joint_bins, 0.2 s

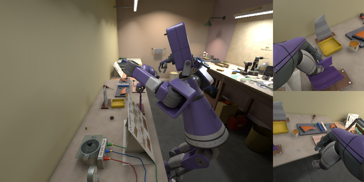R joints 155 86 -101 116 -85 78 -145, 439 -330 347, -1 20 -98, 100 0 -1, 29, tips 15 25 125, 24 69 126, 7 69 125, -10 41 66. L joints 138 8 -111 112 70 -90 152, 481 -31 204, 22 -18 -96, -73 -68 -4, 5, tips 15 -35 124, 24 -55 125, 6 -56 125, -10 -43 56. Torso joints 438. Base. Camera -196 783 698, 60 -68 -42, -75 -67 1

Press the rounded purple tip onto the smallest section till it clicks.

128 127 128 128 128 128 128 77 128 128 128 128 128 128 128 128 128 128 128 128 127 128 127 128 127 129 128 0 128 128 128 128 128 128 128 128 128 128 128 128 128 128 128 128
